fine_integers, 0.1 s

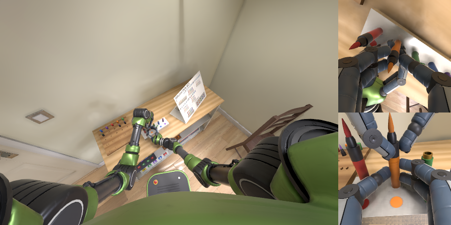R 521 89 66, 88 46 -11, 46 -89 0, 8, tips 0 -12 145, 12 13 146, -12 12 146. L 530 88 110, -11 10 -99, 80 -58 -15, 11, tips 0 15 145, 12 -14 147, -12 -14 147. Base. Camera 102 -10 939, 54 -8 -84, -15 -99 0
52141,8882,6570,-20651,-5095,-18570,776,0,-1244,14488,1152,1269,14552,-1152,1214,14562,52957,8801,10994,-26753,-13532,834,1149,0,1477,14524,1151,-1394,14673,-1151,-1370,14687,0,0,0

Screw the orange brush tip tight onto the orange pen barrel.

52154,8874,6570,-20653,-5095,-18570,0,0,948,13395,1152,-717,13602,-1151,-685,13704,53136,8684,10956,-25799,-15362,756,693,0,1167,14424,1152,-1150,14578,-1151,-1062,14588,-7,-16,-3
